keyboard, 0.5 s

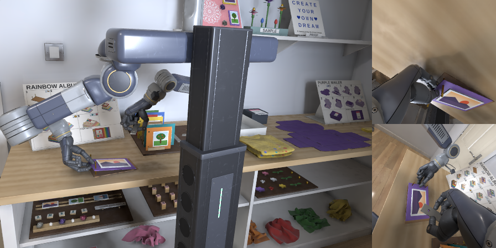R -177 407 1140, 0 100 0, -100 0 1, 9, tips 17 30 107, 18 63 108, 6 44 66, -10 41 58, -22 41 53. L -335 527 1079, 91 41 3, 37 -86 34, 0, tips 15 -41 125, 25 -50 125, 7 -55 126, -10 -43 56, -22 -42 50. Base. Camera 556, 2 30 95, 100 -6 0

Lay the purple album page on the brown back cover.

R> a65 f18 s40 k2 q19 l2 x9 L> a2 r2 s1 z5 thumb -6 22 6 index 4 -15 5 middle 0 -14 5
